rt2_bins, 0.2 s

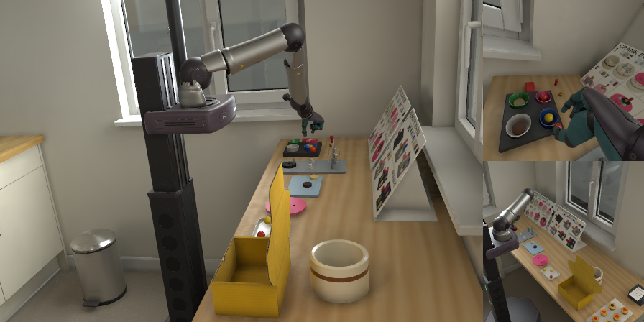R 351 526 119, -23 28 -93, 59 80 9, 20, tips 15 23 124, 15 71 125, 6 44 74, -10 41 66, -22 39 59. Base. Camera 692 -1524 719, -30 90 -32, 96 28 -10

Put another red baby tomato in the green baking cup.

0 132 124 123 135 140 103 204 128 128 128 128 128 128 128 128 128 128 128 128 128 128 128 128 128 128
